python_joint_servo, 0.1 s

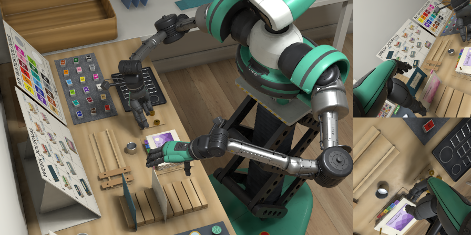R joints 27 54 -24 113 74 -98 140, 424 -213 70, 9 77 -63, -24 -60 -76, 13, tips 15 33 124, 23 61 125, 6 61 125, -10 41 66, -22 40 59. L joints 70 52 -58 106 84 -54 -9, 539 90 206, 12 -19 -98, -56 80 -22, 96, tips 15 12 123, 21 -106 124, 4 -106 125, -13 -107 122, -28 -104 102. Torso joints 243. Base. Camera 1242 1022 1553, -44 -56 -70, -79 61 1
right.servo_j([0.467, 0.950, -0.412, 1.974, 1.284, -1.704, 2.438])
right.gripper.move(0.013)
right.move_thumb(0.015, 0.033, 0.124)
right.move_index(0.023, 0.061, 0.125)
right.move_middle(0.006, 0.061, 0.125)
right.move_ring(-0.010, 0.041, 0.066)
right.move_little(-0.022, 0.040, 0.059)
left.servo_j([1.223, 0.904, -1.014, 1.842, 1.463, -0.949, -0.149])
left.gripper.move(0.096)
left.move_thumb(0.015, 0.012, 0.123)
left.move_index(0.021, -0.106, 0.124)
left.move_middle(0.004, -0.106, 0.125)
left.move_ring(-0.013, -0.107, 0.122)
left.move_little(-0.028, -0.104, 0.102)
torso.move(0.243)
base.move(0.000, 0.000, 0.000)

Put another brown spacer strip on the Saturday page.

right.servo_j([0.599, 0.947, -0.477, 1.940, 1.293, -1.809, 2.472])
right.move_middle(0.006, 0.062, 0.125)
right.move_little(-0.021, 0.039, 0.060)
